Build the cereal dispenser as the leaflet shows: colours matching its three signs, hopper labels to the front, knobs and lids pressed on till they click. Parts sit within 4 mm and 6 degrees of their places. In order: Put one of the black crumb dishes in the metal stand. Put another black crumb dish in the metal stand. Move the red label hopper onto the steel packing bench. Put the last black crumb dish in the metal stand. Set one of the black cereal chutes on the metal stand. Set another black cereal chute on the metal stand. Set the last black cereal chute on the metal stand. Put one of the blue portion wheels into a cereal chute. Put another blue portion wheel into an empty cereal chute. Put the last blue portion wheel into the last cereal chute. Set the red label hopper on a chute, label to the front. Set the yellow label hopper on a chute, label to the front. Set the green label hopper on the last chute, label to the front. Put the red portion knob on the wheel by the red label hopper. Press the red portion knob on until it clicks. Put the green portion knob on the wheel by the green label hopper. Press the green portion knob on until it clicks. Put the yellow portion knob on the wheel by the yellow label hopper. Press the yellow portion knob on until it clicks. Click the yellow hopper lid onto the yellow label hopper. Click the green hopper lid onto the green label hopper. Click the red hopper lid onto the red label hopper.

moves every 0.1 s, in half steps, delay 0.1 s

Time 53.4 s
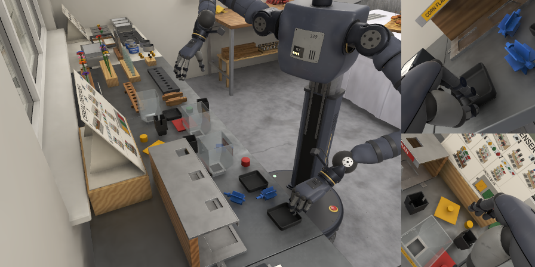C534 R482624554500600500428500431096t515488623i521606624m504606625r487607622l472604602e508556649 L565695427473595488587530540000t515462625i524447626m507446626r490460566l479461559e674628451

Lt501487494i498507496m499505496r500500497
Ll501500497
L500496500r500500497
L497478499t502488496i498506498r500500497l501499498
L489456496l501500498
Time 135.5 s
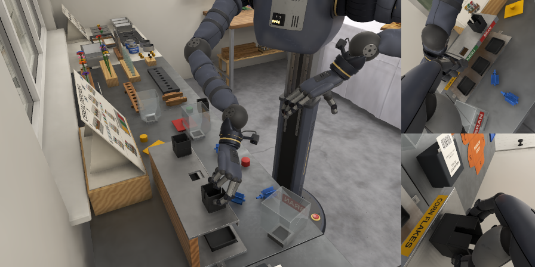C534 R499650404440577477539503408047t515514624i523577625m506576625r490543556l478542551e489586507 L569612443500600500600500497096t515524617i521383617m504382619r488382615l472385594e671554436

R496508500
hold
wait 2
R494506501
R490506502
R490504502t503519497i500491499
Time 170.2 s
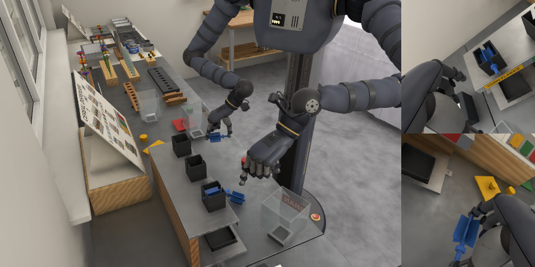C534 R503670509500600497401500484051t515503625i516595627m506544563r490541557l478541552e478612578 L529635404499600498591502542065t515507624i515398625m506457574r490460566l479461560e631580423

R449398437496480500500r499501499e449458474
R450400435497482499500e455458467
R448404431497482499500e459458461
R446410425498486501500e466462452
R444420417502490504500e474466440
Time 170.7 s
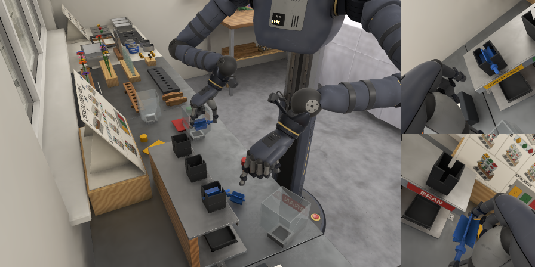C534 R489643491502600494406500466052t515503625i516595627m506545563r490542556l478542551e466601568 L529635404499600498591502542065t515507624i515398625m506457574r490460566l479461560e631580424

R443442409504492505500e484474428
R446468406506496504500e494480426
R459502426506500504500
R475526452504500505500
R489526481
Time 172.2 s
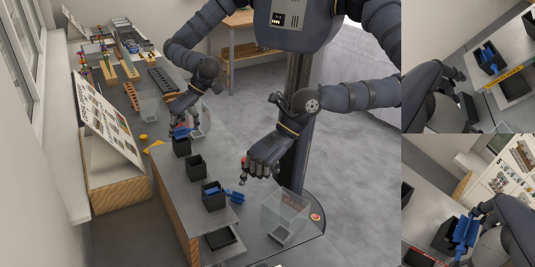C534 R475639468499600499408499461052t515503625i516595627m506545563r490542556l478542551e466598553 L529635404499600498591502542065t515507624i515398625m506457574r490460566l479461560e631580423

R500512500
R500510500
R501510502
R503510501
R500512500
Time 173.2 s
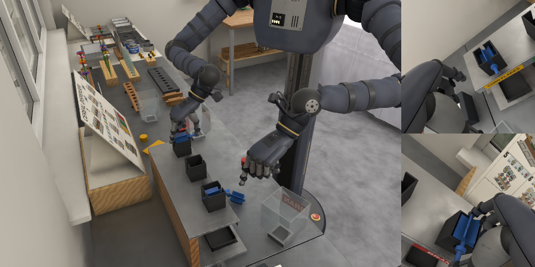C534 R475646468499600499408499461052t515503625i516595627m506545563r490542556l478542551e467600554 L529635404499600499591502542065t515507624i515398625m506457574r490460566l479461560e631580424

R500512500
R500512500
R500512500
R501510502
R501512502
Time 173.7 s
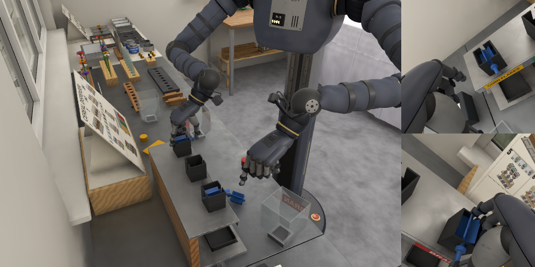C534 R475649468499600499408499461052t515503625i516595627m506545563r490542556l478542551e468601554 L529635404499600499591502542065t515507624i515398625m506457574r490460566l479461560e631580423

R501512502i500488501r500501499
R503512501e497498499
hold
Ri500486502
hold
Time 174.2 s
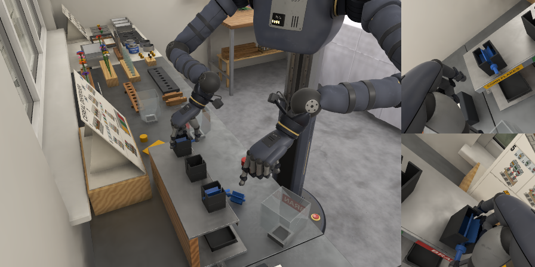C534 R475651468499600499408499461051t515504625i515595626m506545563r490543556l478542551e468601554 L529635404499600499591502542065t515507624i515398625m506457574r490460566l479461560e631580423

hold
R500498500t500508500i500491501 L530512504500492500500
Rt500502500i500498500 L561526510502484499500
Rt500499500i500502500 L586538513502478499500
Rt500498500i500503500 L593540514502476499500
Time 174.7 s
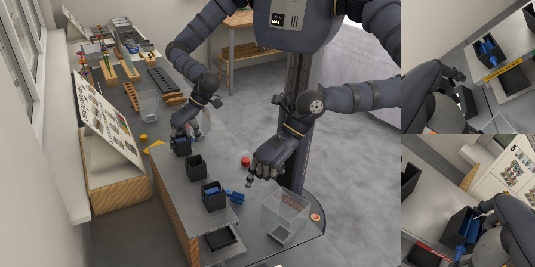C534 R475651468499600499408499461053t515503624i515596626m506545563r490543556l478542551e468601554 L537638406499600499587501549065t515507624i515398625m506457574r490460566l479461560e641581426

Rt500497500i500503499 L582536512502480499500
R500494500t500494500i500504499m500500501r500500501l500500501 L561528510502484499500e546488515
R500470500t500488499i501506498m500499505r500500503 L533516505
R502444499500496500500i501508498m500498507r500497505l501498505
R510436498499482503500m500499507r500498506l500499503 L500500500499500498500
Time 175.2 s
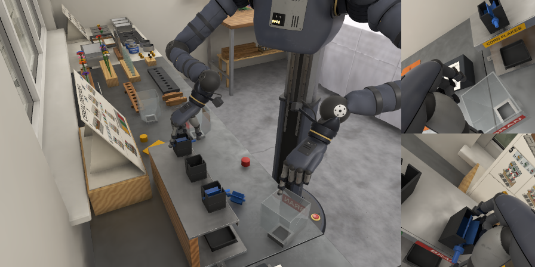C534 R476646468499600498408499460065t515492624i515601625m506544566r490542558l478542552e467599554 L553646408499600500579501561065t515507624i515398625m506457574r490460566l479461560e652579430

R521444498496464506500i500503499m500500506r500499503l501498505 L500500500
R534460494494450507500r500500502l500499504
R545478493496442506500i500499500r500500502l501499504e479476522
R550496494496440506500m500500501r500499503l500500502e482480523
R551506493494438507500r500500502e486486523
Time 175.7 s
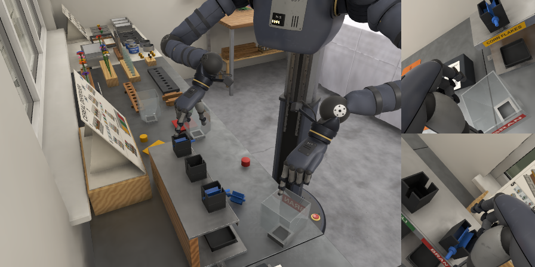C534 R484635467495600494431492428070t515489623i515605624m506543573r490540563l479539559e461594558 L554646408500600500579500561065t515507624i515398625m506457574r490460566l479461560e652579430

R552516490495438509500m500500501r500500502e491490519
R552520488495440509500e494490511
R550528485498440510500e495492502
R544538481498440510500e495492493
R541544473498440510500
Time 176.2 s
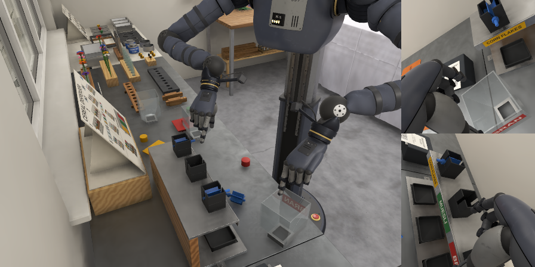C534 R497641463491599487482486403071t515489623i515605624m506543574r490540566l478539559e460591560 L554646408500600500579500561065t515507624i515398625m506457574r490460566l479461560e651579430

R539548470498440512500
R537552469497440512500
R537556469499440513500
R536558467499440513500e502470429
R536558467500440515500
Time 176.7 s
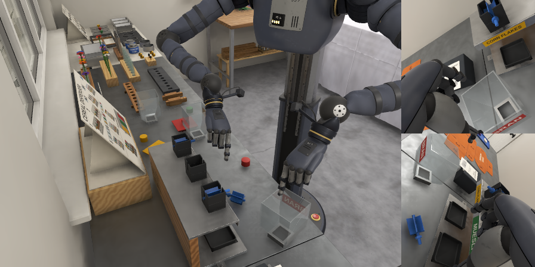C534 R508655455489597481538486409071t515489623i515605624m506543574r490540566l478539559e460587547 L553646408500600500579500561065t515507624i515398625m506457574r490460566l479461560e652579430

R534562468500440515500
R533566470500440515500
R528574475498444516500
R523578477498450516500
R513574485498468512500
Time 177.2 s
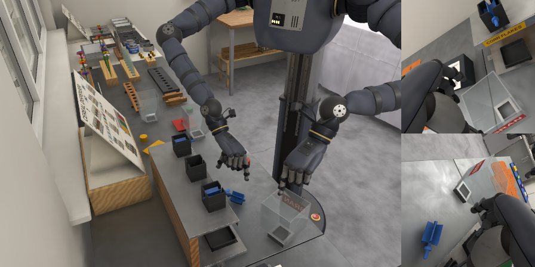C534 R516673447487596473581495442071t515489623i515605624m506543574r490540566l478539559e471573516 L553646408500600500579500561065t515507624i515398625m506457574r490460566l479461560e651579430

R503564492500486504500e555516452
R502544504e529524485
R500514504500498500500e509510496
R500502504e500502500
Re498502501
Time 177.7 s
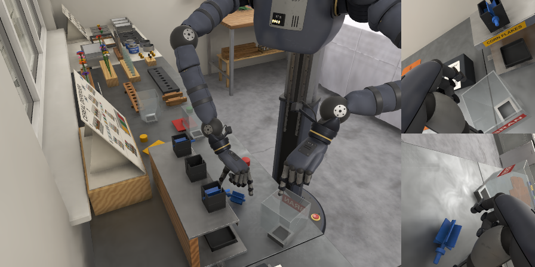C534 R517685445487595472587498451071t515489623i515605624m506543574r490540566l478539559e478576510 L553646408500600500579500561065t515507624i515398625m506457574r490460566l479461560e651579430

hold
hold
hold
hold
hold
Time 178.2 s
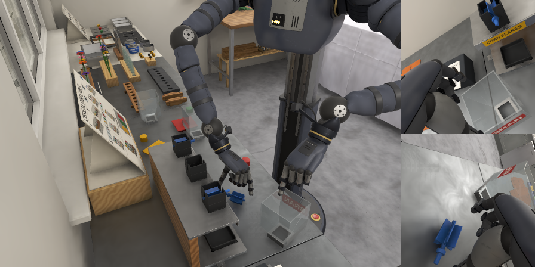C534 R517685445487595472587498451071t515489623i515605624m506543574r490540566l478539559e478576510 L554646408500600500579500561065t515507624i515398625m506457574r490460566l479461560e652579430

hold
R500500500
hold
hold
hold
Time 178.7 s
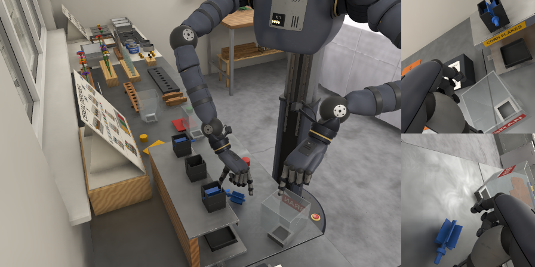C534 R517685445487595472587498451071t515489623i515605624m506543574r490540566l478539559e478576510 L553646408500600500579500561065t515507624i515398625m506457574r490460566l479461560e652579430

hold
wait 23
R500528500t500507501i500493502
R499554503t500508501i500489502
R501552502t500507501e527544501
R500532500t500505500i500494500e517532504
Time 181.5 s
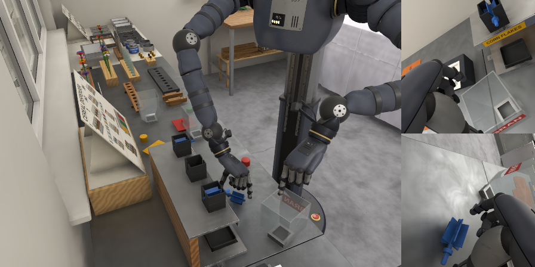C534 R517692445487595472587498451060t515495624i515596626m506543574r490540566l478539559e482582510 L554646408500600500579500561065t515507624i515398625m506457574r490460566l479461560e652579430

R498516501t500505500i500496500e508516503
Ri500496500e503506501
R500500500t500501500i500499500
Rt500506501i500493501m500500499r500500499
Rt500512501i500488501m500500497r500500497l501500497
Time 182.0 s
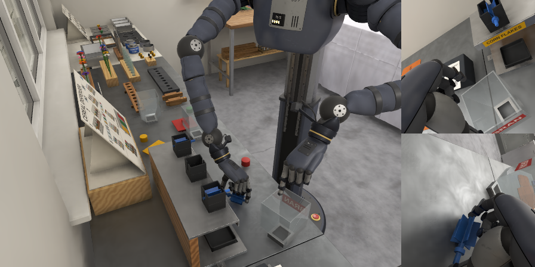C534 R517695445487595472587498451053t515499624i515592626m506543574r490540565l478539559e484584510 L554646408500600500579500561065t515507624i515398625m506457574r490460566l479461560e651579430

Rt500516501i500484501
Rm500500497r500500497
Rt501516501m500500497r500500497l501501498
Ri501486500m500500497l501501498
Rm500500497r500500497l500501498
Rt500515501m500500497r500501497l500500498
R500496500
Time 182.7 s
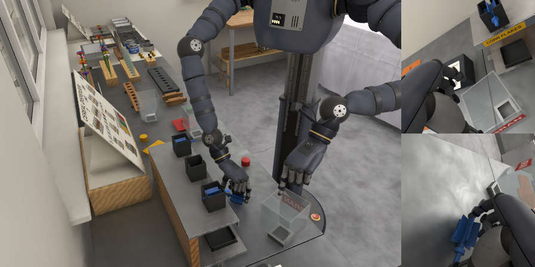C534 R517695445487595472587498451052t515500625i515591626m506544567r490540559l479540554e484584510 L554646408500600500579500561065t515507624i515398625m506457574r490460566l479461560e651579430

R500476500502502499500m500500497r500501498l500501498
R498452501501508497500
R496428500501526493500m500500497r500501498l500501498
R493412499501544487500
R488410498500552485500m500501498l500501499e436540609
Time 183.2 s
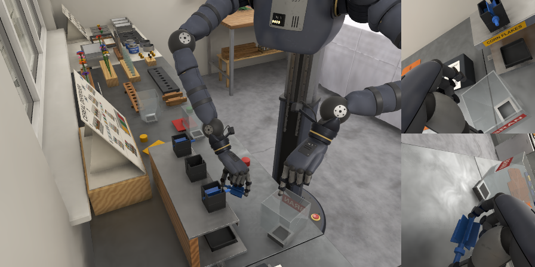C534 R517681445487596475577494436052t515500625i515591626m506544564r490542557l478541551e472581520 L554646408500600500579500561065t515507624i515398625m506457574r490460566l479461560e652579430

R482416499500556485500r499501499e461552600
R482422495500558485500
R483426492500558485500
R483428492498558486500
R482430495499558487500
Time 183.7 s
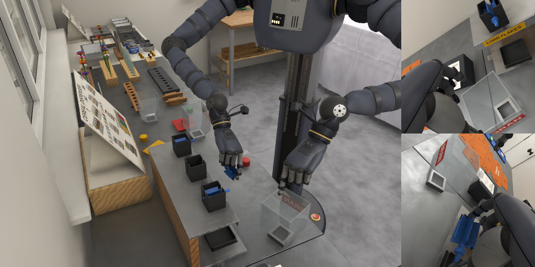C534 R512659444489598482533486407052t515500625i515591626m506545562r490542556l478542551e467594540 L554646408500600500579500561065t515507624i515398625m506457574r490460566l479461560e652579430

R483432496502558488500
R485432496502558488500e512512497
R484434494502558488500e513506485
R481438491502558490500e516506478
R476444491502556490500e518506470
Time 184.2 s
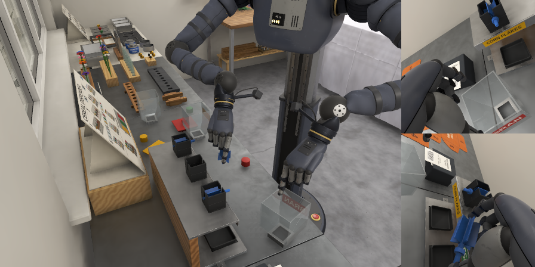C534 R507642443492599488478486403052t515500625i515591626m506545562r490542556l478542551e470597540 L554646408500600500579500561065t515507624i515398625m506457574r490460566l479461560e651579430

R472448490503558492500e519502463
R464456487503558492500
R459466485506558493500
R453480483506558493500
R453488481506558493500e520486456
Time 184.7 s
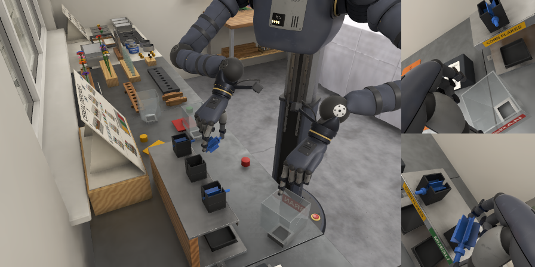C534 R497631440496600494431493428052t515500625i515591626m506545562r490542556l478542551e476598530 L553646408500600500579500561065t515507624i515398625m506457574r490460566l479461560e651579430

R455502482505554496500e518484457
R459514485505550496500e523492464
R472530490503538497500
R482534495502524499500
R493524499502512499500
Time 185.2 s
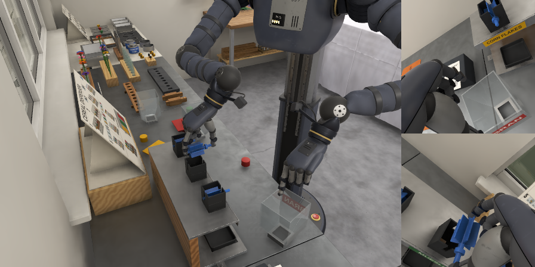C534 R488636437498600499408498461052t515500625i515591626m506545562r490542556l478542551e482597522 L553646408500600500579500561065t515507624i515398625m506457574r490460566l479461560e651579430

R498508501500504500500
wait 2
R500500500
hold
R499500498
hold
R499498498
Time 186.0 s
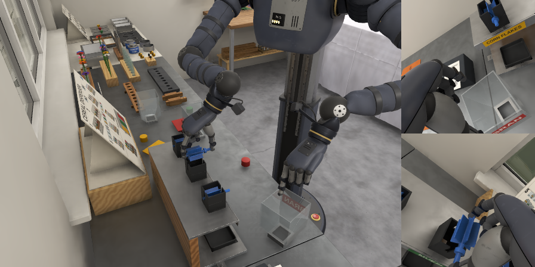C534 R487637436498600499407498463052t515500625i515591626m506545562r490542556l478542551e482597522 L553646408500600500579500561065t515507624i515398625m506457574r490460566l479461560e651579430

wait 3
R501502502
R501508502
R501512502501500502500
R500512500
R500510500
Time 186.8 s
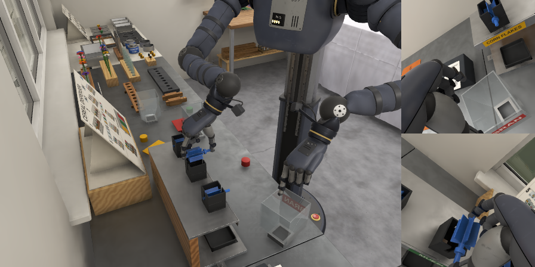C534 R488639437498600500407498462053t515500625i515591626m506545562r490542556l478542551e483598522 L553646408500600500579500561065t515507624i515398625m506457574r490460566l479461560e651579430

R500510500
R500510500
R500510500
R501512502
R501512502
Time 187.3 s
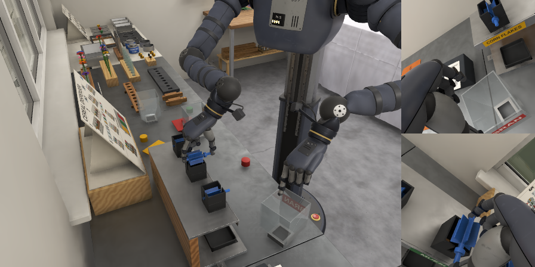C534 R488642436498600500407498462053t515500625i515591626m506545562r490542556l478542551e484599522 L553646408500600500579500561065t515507624i515398625m506457574r490460566l479461560e651579430

R500512500
R500510500
R500510500
R500512500
R500512500
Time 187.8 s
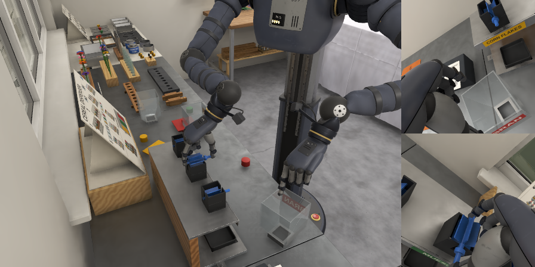C534 R488645436498600500407498462053t515500625i515591626m506545562r490542556l478542551e484600523 L553646408500600500579500561065t515507624i515398625m506457574r490460566l479461560e651579430

R500510500
R500510500
R500512500
R499512503
R501510502
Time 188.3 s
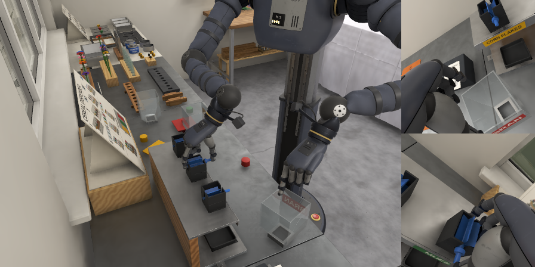C534 R488648436498600500407498462053t515500625i515591626m506545562r490542556l478542551e485601523 L553646408500600500579500561065t515507624i515398625m506457574r490460566l479461560e651579430

R500510500
R500512500
R500510500
hold
hold
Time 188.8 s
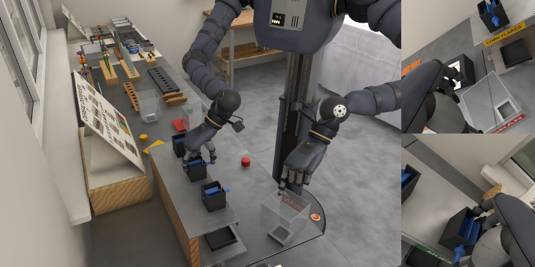C534 R488651436498600500407498462053t515500625i515591626m506545562r490542556l478542551e486602523 L553646408500600500579500561065t515507624i515398625m506457574r490460566l479461560e651579430

hold
Rt500508501i500492501
R500498500t500501500i500499500
Rt500499500i500501500
Rt500497500i500502500
Rt500496500i500503500
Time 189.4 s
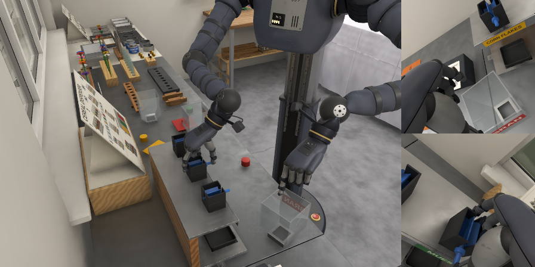C534 R488651436498600500407498462056t515498625i515593626m506545562r490542556l478542551e486602523 L553646408500600500579500561065t515507624i515398625m506457574r490460566l479461560e651579430

R501494502t500494500i500508500m500499502r500499502l500499501
R501472502t500496500m500499506r500499504l500498503e488486497
R497448503m500499509l501498506
R488444518m500499507r500499506l501499503
R478452540m500500505l501498503
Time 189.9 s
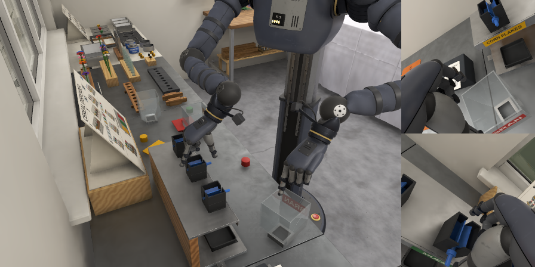C534 R487642438497600499407497462064t515493624i515600626m506543571r490541561l478540556e482599524 L554646408500600500579500561065t515507624i515398625m506457574r490460566l479461560e651579430

R465466570m500501503r500499505l501499503
R456478594500502500500m500501502r500500502
R451492607r500500502e444502596
R452502610502502499500m500500501l500500501e449498603
R457508606r500500501l500500501e459494605
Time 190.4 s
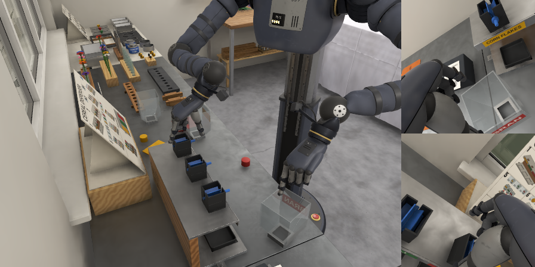C534 R475637462497600499407497463064t515493624i515600626m506544574r490540565l479539559e469599546 L553646408500600500579500561065t515507624i515398625m506457574r490460566l479461560e651579430

R462510597501502497500e467492599
R467508580e476488585
R474508561e484488564
R487504534
hold
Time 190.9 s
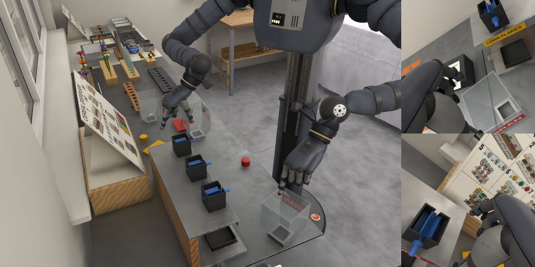C534 R468639481499600500407498464064t515493624i515600626m506544574r490540566l479539559e463597566 L553646408500600500579500561065t515507624i515398625m506457574r490460566l479461560e651579430

hold
hold
Ri500502499
Rt500496499i501507498m500501505r500500501
Rt500487495i502517493m499512524r499501514l500499505
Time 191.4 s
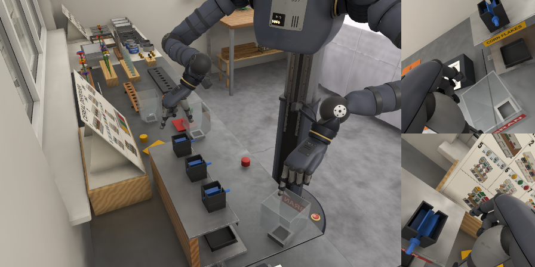C534 R468639481499600500407499464065t515492624i515600626m506544575r490540566l479539559e463597566 L554646408500600500579500561065t515507624i515398625m506457574r490460566l479461560e651579430

Rt499479489i504523489m498546540r497525542l499507529
Rt500476484i505523484m498577529r496566545l495540545
Rt499483486i504518486m499574508r498585523l489578525
Rr500563499l490578495
Rt501497496r502528491l496545483
